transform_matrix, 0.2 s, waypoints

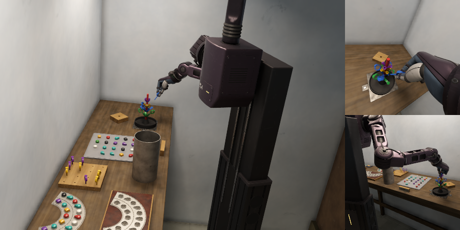R 106 -567 1025, 32 11 -94, 38 -92 2, 0, tips 13 36 105, 14 45 105, 5 37 58, -8 34 51, -18 34 46. Base. Camera 683 1199 1740, -32 -86 -41, -95 31 10
matrix: 0.866 0.381 0.323 0.106 0.365 -0.924 0.111 -0.567 0.341 0.022 -0.940 1.025; gripper: 0.000; thumb: 0.013 0.036 0.105; index: 0.014 0.045 0.105; middle: 0.005 0.037 0.058; ring: -0.008 0.034 0.051; little: -0.018 0.034 0.046
base: 0.000 0.000 0.000

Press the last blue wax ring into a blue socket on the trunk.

matrix: 0.896 0.270 0.353 0.111 0.240 -0.962 0.129 -0.593 0.374 -0.031 -0.927 0.994; thumb: 0.014 0.041 0.103; index: 0.015 0.039 0.104; ring: -0.008 0.035 0.051
